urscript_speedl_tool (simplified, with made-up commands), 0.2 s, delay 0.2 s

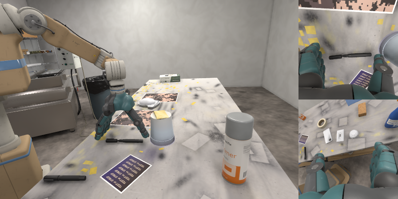R -589 186 -46, 66 75 -1, -37 31 -88, 156, tips 0 -96 181, 43 93 184, 14 93 184, -14 93 184, -43 93 184. L -143 347 629, -2 100 0, 98 2 -22, 156, tips 0 100 178, 43 -98 181, 14 -98 181, -14 -98 181, -43 -98 181. Camera 1345, -3 32 95, 100 8 0

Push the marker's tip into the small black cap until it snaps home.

right: speedl(in_tool([0.000, 0.000, 0.000, 0.00, 0.00, 0.00]), a=5)
right: rq_move(0)
right: set_thumb([0.000, 0.000, 0.000])
right: set_index([0.000, 0.000, 0.000])
right: set_middle([0.000, 0.000, 0.000])
right: set_ring([0.000, 0.000, 0.000])
right: set_little([0.000, 0.000, 0.000])
left: speedl(in_tool([0.002, 0.003, 0.023, 0.00, 0.00, 0.00]), a=5)
left: rq_move(0)
left: set_thumb([0.000, 0.000, 0.000])
left: set_index([0.000, 0.000, 0.000])
left: set_middle([0.000, 0.000, 0.000])
left: set_ring([0.000, 0.000, 0.000])
left: set_little([0.000, 0.000, 0.000])
